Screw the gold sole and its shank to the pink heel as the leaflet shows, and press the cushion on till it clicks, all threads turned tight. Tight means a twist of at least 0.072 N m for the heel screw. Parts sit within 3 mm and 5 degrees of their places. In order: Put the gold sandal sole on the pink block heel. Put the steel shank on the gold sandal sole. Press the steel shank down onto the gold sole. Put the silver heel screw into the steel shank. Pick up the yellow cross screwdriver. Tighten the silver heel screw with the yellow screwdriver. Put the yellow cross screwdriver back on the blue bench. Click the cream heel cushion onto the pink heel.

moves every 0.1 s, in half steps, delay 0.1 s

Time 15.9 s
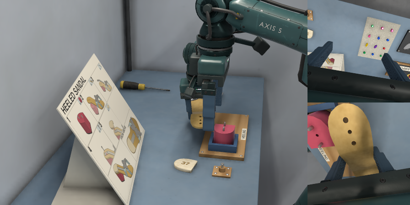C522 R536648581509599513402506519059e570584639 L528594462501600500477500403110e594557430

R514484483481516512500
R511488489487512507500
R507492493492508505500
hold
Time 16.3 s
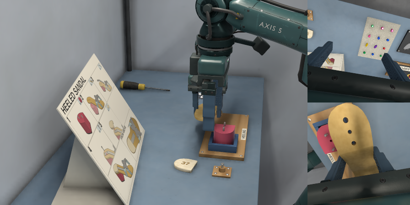C522 R539645578501600501404501529059e573583645 L528594462501600500477500403110e594557430

hold
R500500500
hold
R502500500
R510504501
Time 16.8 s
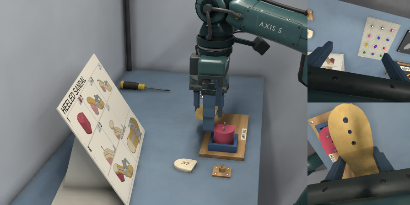C522 R540645578501600500405501530059e573583645 L528594462501600500477500403110e594557430

R522508502
R541516504498498500500
R555522505
R555526505
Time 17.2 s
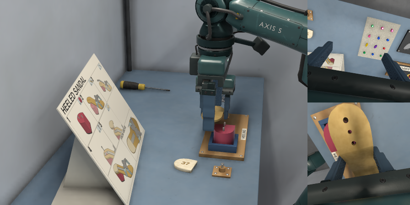C522 R547648579500600499404500529059e575585648 L528594462501600500477500403110e594557430

R546524502500500500500
R526518502
R512512501
R504506500
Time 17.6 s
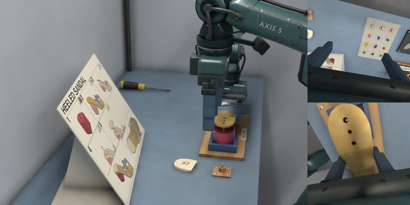C522 R554652579500600499404500529059e576587650 L528594462501600500477500403110e594557430

hold
R500500500
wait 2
R498502500
R498506500
R500510500
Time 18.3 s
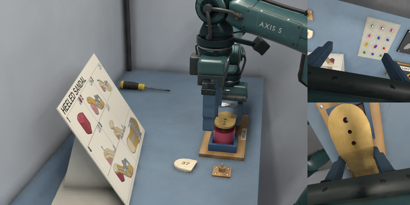C522 R554652579500600499404500529059e576587650 L528594462501600500477500403110e594557430

R500510500
R500510500
R500510500
R500510500
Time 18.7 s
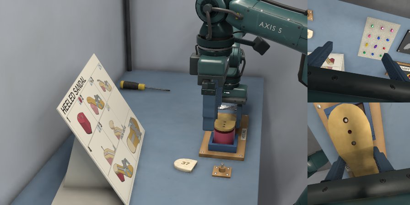C522 R554655579500600499404500529059e575589650 L528594462501600500477500403110e594557430

R500508500
hold
R500504500498498500500
hold
